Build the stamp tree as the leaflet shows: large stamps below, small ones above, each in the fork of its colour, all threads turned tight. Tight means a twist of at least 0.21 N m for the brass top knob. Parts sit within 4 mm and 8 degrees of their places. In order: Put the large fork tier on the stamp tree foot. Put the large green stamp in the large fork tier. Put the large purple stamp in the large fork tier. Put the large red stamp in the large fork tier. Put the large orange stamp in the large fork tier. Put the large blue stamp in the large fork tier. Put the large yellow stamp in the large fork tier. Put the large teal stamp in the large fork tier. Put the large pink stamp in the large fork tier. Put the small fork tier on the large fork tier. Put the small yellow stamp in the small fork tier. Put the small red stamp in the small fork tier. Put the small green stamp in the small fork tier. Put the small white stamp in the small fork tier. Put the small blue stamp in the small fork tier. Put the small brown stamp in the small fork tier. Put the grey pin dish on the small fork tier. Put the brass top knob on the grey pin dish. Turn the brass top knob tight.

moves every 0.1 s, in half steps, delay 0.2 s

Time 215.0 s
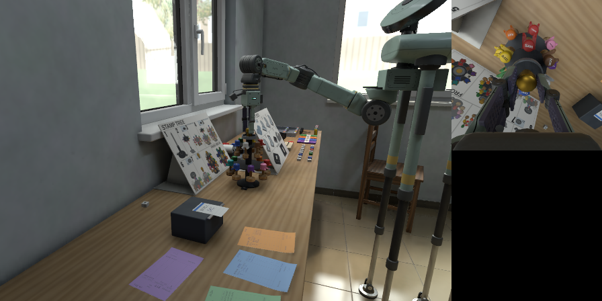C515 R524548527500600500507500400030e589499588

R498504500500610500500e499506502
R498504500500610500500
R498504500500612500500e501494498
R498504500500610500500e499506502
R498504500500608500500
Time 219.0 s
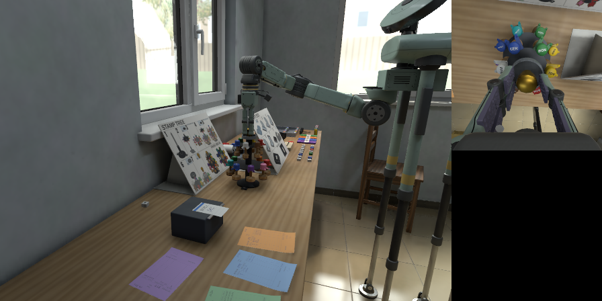C515 R524549527500600500508500600039e586509589

R500500500500416500500
R500500500500448500461
R500500500500492500500
R500500500500534500500
R500500500500574500500
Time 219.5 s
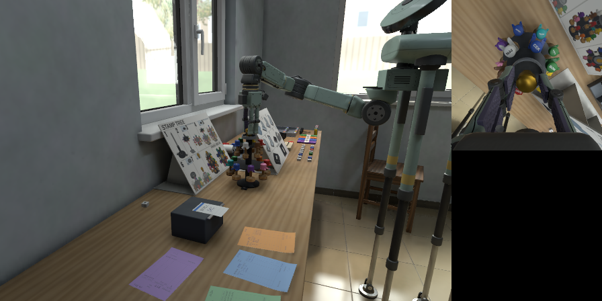C515 R524549527500600500450500587032e585512589

R500500500500600500500
R500500500500610500500
R500500500500610500500e508476500
R500500500500612500500
R500500498500612500500
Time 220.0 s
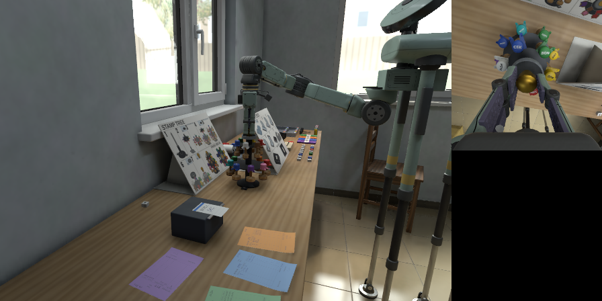C515 R524549527500600500534500594030e586508589

R500500498500610500500
R500500498500610500500
R500498498500610500500
R500498498500608500500
R500498498500610500500
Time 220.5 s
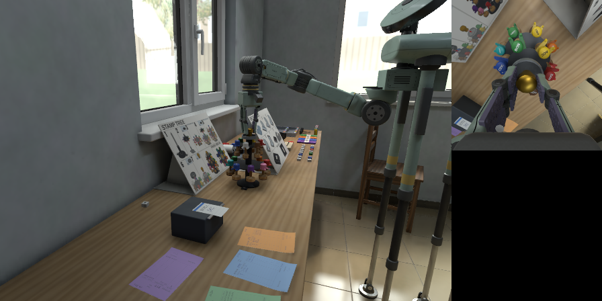C515 R524549527500600500598500517030e588502589

R498498499500612500500
R498498499500614500500e501496498
R498498499500614500500
R498498499500612500500e500498498
R498498499500612500500e496508501
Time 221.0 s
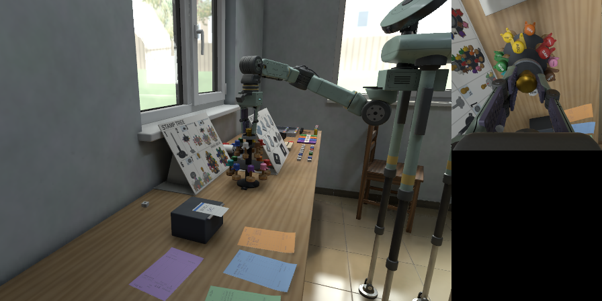C515 R525549527500600500565500424030e590499588

R498498499500612500500
R498498499500612500500e503494497
R498498500500612500500e500504500
R498498500500612502500
R498498500500612502500e498502500
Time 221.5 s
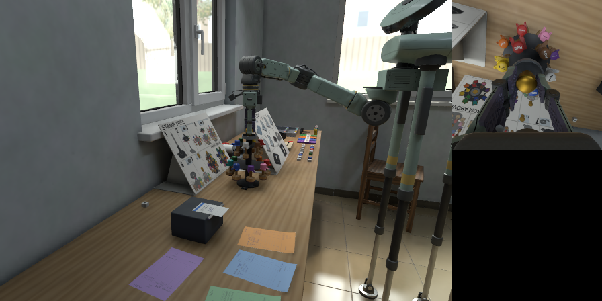C515 R524549527501600500457500410030e589499588

R498498500500610500500e496508501
R498498500500610500500
R498498500500610500500e498502500
R498498500500612500500
R498498500500608500500e503492497
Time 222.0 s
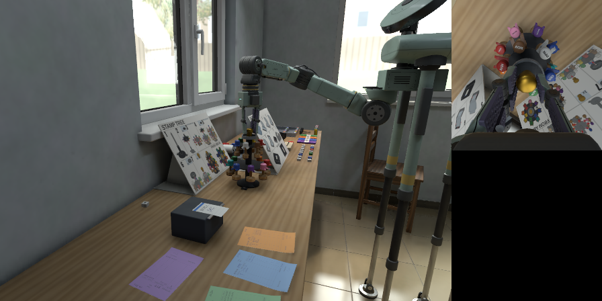C515 R524549527500600500402500481030e589500589

R500498500500588500500
R500498500500560500500
R500498500502530500500
hold
R500498500500502500500
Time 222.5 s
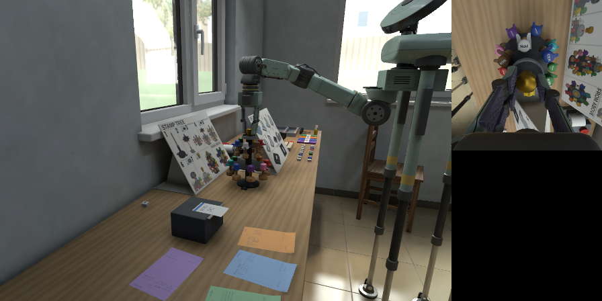C515 R524549527500600500412500547030e590497588

hold
R500498500500496500510
R500498500500478500509
R500498500500456500500
R500500500500426500500
R500500500500402500500
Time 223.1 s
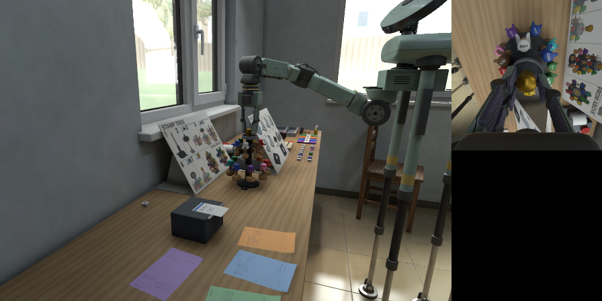C515 R524549527500600500405500533039e590498588

R500500500500392500500
R500502500500390500500
R500502500500388500500
R500500500500386500500
R500500500500388500500
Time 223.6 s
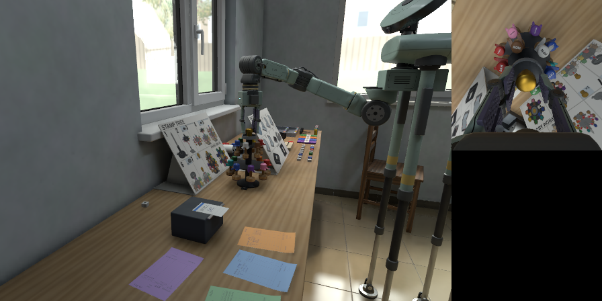C515 R524549527500600500415500448039e588503589

R500500500500390500500
R500500500500390500500
R500500500500390500500
R500500500500390500500
R500500500500388500500e492522500
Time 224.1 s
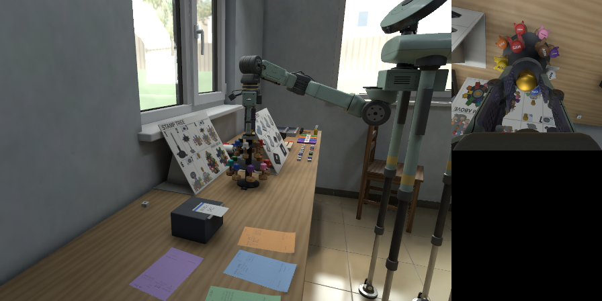C515 R524549527500600500512500401039e586508589

R500500500500388500500e498506500
R500502500500390500500e504490501
R500500500500390500500
R500500500500390500500
R500500500500390500500
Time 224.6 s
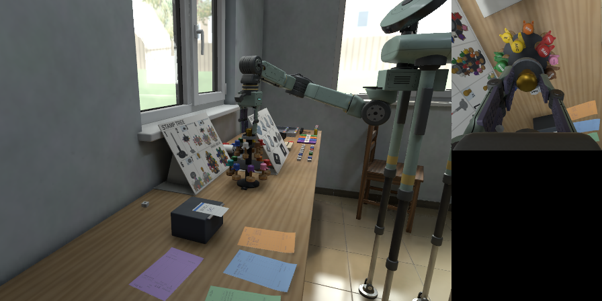C515 R524549527500600500588500452039e586509589

R500500500500388500500e502492500
R500500500500390500500
R500498500500388500500
R500500500500390500500
R500500500500390500500e504490501
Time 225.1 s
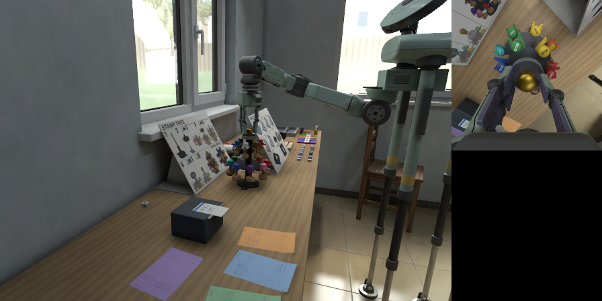C515 R524549527500600500586500551039e585510589

R500500500500388500500
R500500500500388500500
R500502500500388500500
R500500500500394500500
R500500500500416500500
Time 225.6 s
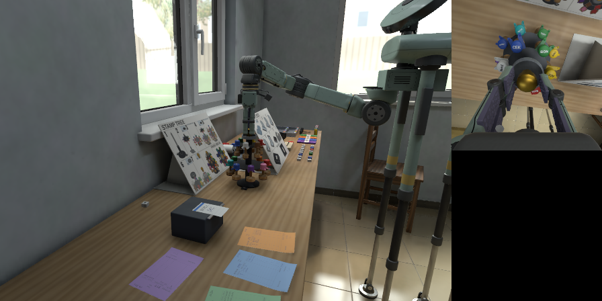C515 R524549527500600500499500600039e585511589

R500500500500446500461
R500500500500490500500
R500500500500532500500
R500500500500572500500
R500500500500598500500
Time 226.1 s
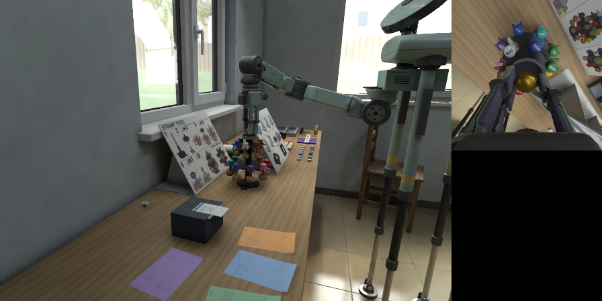C515 R524549527500600500453500588031e585512589

R500500500500610500500
R500500500500610500500
R500500500500612500500
R500500498500610500500
R500500498500612500500
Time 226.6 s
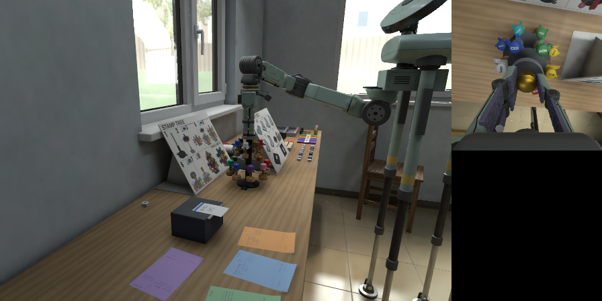C515 R524549527500600500553500585030e586509589

R500500498500612500500
R500500498500612500500e507474496
R500498498500612500500
R498498499500612500500
R498498499500612500500
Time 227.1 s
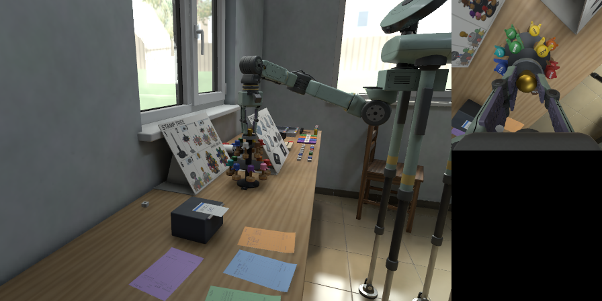C515 R524549527500600500600500508030e588503589

R498498499500612500500
R498498499500612500500e503490495
R498498499500612500500e500500498
R498498499500612500500
R498498499500610500500e498504499
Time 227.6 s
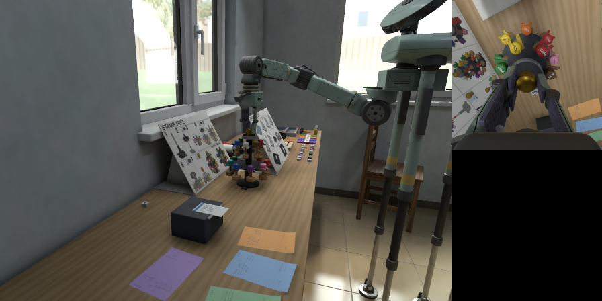C515 R525549527500600500547500412030e589499588

R498498500500612500500
R498498500500612500500e501492498
R498498500500610500500e498504500
R498498500500610500500
R498498500500614500500e500498498
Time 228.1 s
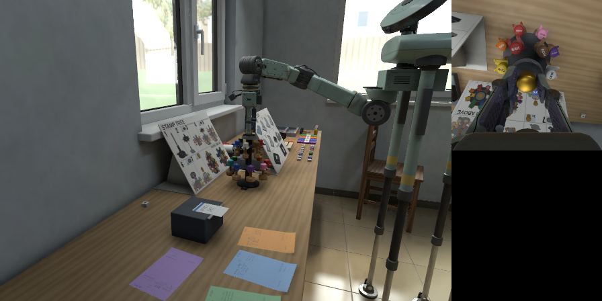C515 R524549527500600500458500409030e589499588

R498498500500612500500e496506501
R498498500500614500500
R498498500500612500500
R498498500502608500500
R500498500502584500500e504486493
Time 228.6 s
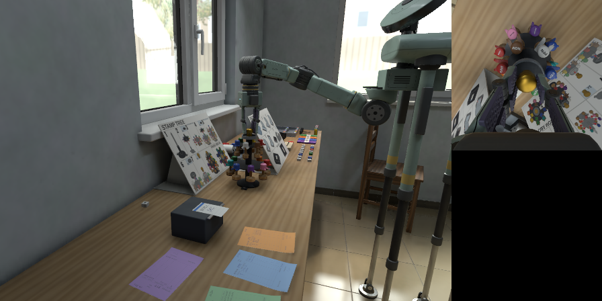C515 R524549527500600499400500502030e590497588

R500498500500560500500
R500498500500530500500
R500498500500510500500
R500498500500502500500
hold
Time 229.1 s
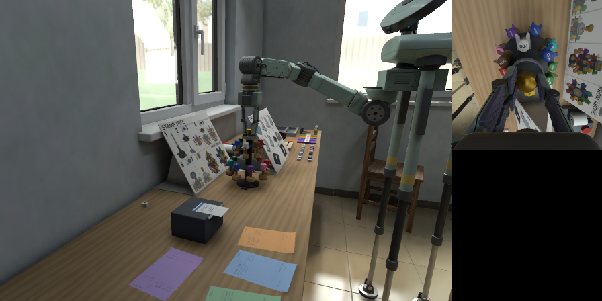C515 R524549527500600500412500547030e591495587

R500498500500496500510
R500498500500480500509
R500498500500458500500
R500500500500428500500
R500502500500402500500
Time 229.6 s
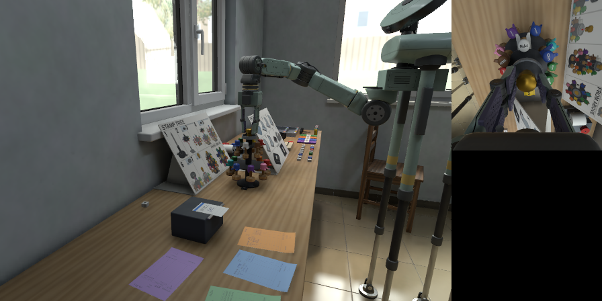C515 R524549527500600500407500537039e591496588

R500502500500390500500
R500500500500388500500
R500500500500390500500
R500500500500388500500
R500502500500390500500
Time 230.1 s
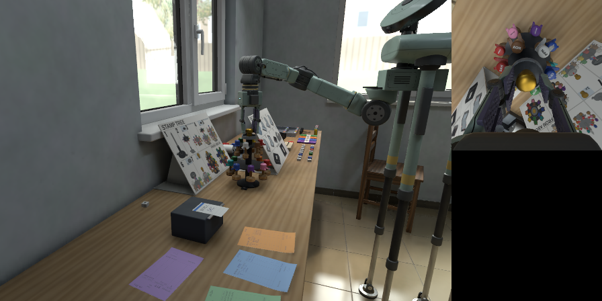C515 R524549527500600500421500439039e588502589

R500500500500388500500
R500500500500388500500
R500500500500390500500
R500500500500388500500
R500500500500388500500
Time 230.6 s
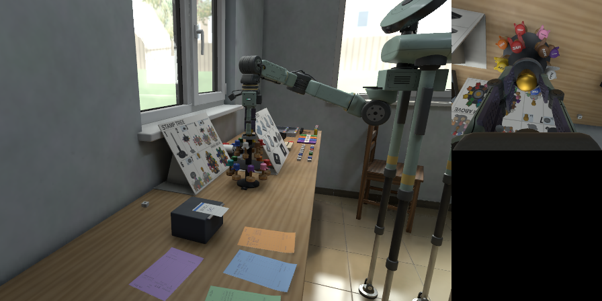C515 R524549527500600500502500400039e587506589

R500500500500390500500
R500500500500390500500
R500500500500386500500e500500500
R500500500500390500500
R500500500500390500500
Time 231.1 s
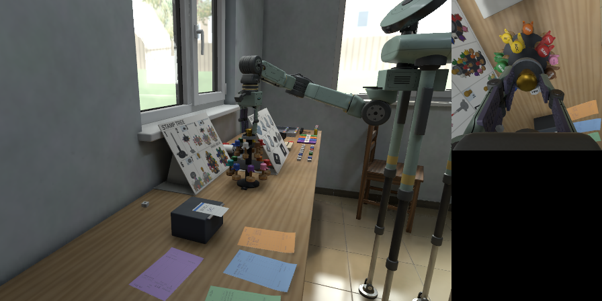C515 R524549527500600500587500451039e586509589

R500502500500386500500
R500500500500390500500e504488501
R500500500500388500500
R500498500500390500500
R500500500500388500500
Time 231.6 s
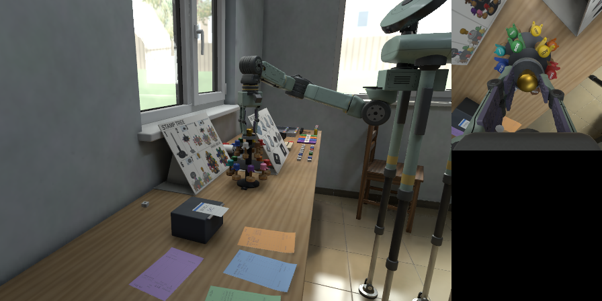C515 R524549527500600500586500551039e586509589

R500500500500390500500e502494500
R500500500500392500500e504484499
R500500500500390500500
R500500500500392500500
R500502500500416500500
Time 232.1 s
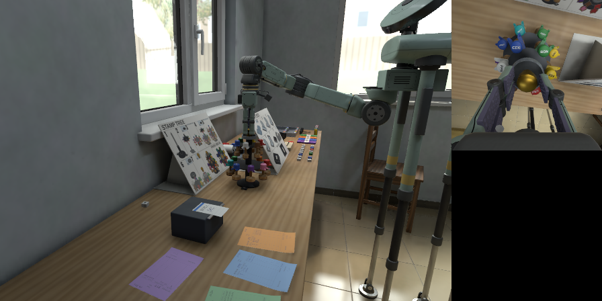C515 R524549527500600500499500600039e586509589

R500500500500448500461
R500500500500490500500
R500500500500532500500
R500500500500572500500
R500500500500600500500
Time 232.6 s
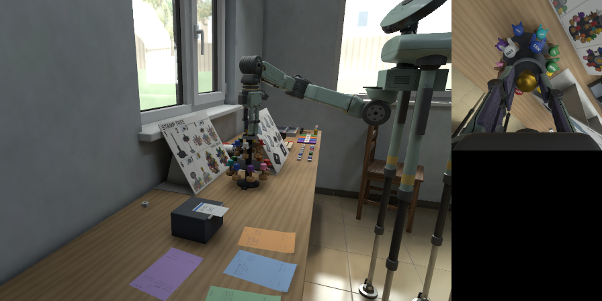C515 R524549527500600500454500589033e585511589

R500500500500612500500
R500500500500610500500
R500500500500612500500
R500500498500614500500
R500500498500610500500
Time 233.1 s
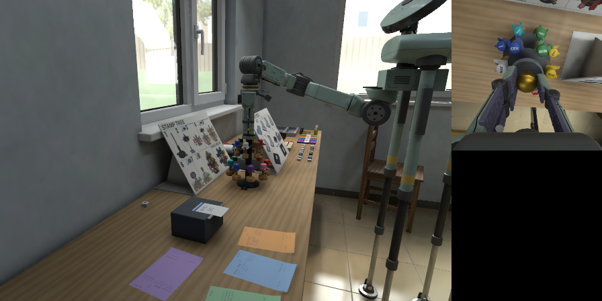C515 R524549527500600500545500589030e587507589

R500500498500612500500
R500500498500612500500
R500498498500612500500
R500498498500612500500e509472494
R498498499500612500500
